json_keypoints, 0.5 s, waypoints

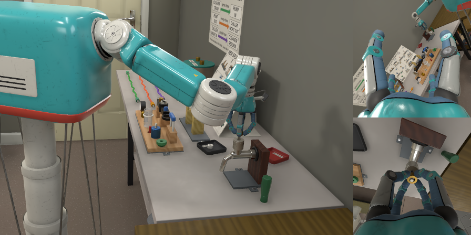R 205 -611 1071, 1 0 -100, -100 0 -1, 16, tips 0 -14 123, 15 0 123, 0 15 124, -15 0 124. L 438 186 1301, -18 -98 -7, -98 18 -4, 126, tips 0 73 123, 73 0 123, 0 -73 123, -73 0 123. Base. Camera -998 -710 1561, 90 24 -36, 27 -96 5
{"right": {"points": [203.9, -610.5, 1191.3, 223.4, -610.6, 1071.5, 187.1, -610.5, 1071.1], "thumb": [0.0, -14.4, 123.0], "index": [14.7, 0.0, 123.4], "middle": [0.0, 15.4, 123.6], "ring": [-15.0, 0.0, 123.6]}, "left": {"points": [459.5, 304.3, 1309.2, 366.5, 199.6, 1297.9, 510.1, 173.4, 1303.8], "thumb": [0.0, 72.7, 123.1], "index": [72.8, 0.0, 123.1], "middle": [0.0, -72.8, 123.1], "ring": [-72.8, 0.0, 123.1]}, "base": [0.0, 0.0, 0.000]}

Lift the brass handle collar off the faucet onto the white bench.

{"right": {"points": [184.2, -598.8, 1220.7, 199.7, -613.3, 1102.1, 179.2, -606.3, 1100.6], "thumb": [0.0, -6.6, 119.3], "index": [2.8, 0.0, 117.6], "middle": [0.0, 3.4, 118.3], "ring": [-1.3, 0.0, 116.8]}, "left": {"points": [459.6, 304.6, 1308.9, 366.7, 199.9, 1297.5, 510.3, 173.6, 1303.5]}, "base": [0.0, 0.1, 0.001]}
